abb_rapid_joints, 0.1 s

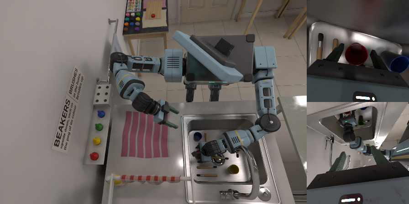R joints 8 114 40 115 154 -59 116, 430 -221 1146, 13 76 -64, -99 3 -17, 75. L joints 110 6 -97 75 87 -65 -15, 536 -69 790, 2 -26 -97, -99 -11 0, 80. Torso joints 375. Base. Camera 743 -216 1975, -44 -14 -89, -9 99 -11
T_ROB_R: MoveAbsJ [7.8,114.2,39.9,114.7,154.3,-58.6,116.2], vmax, fine, tool0;
T_ROB_R: g_MoveTo 75.0;
T_ROB_L: MoveAbsJ [110.3,6.0,-97.4,74.8,87.4,-65.3,-14.7], vmax, fine, tool0;
T_ROB_L: g_MoveTo 80.2;
Set_torso [375.0];
Set_base [0.0,0.0,0.0];

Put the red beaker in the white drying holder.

T_ROB_L: MoveAbsJ [110.5,6.2,-97.2,74.7,87.6,-65.5,-15.0], vmax, fine, tool0;
T_ROB_L: g_MoveTo 77.2;
Set_base [-0.3,0.0,0.0];
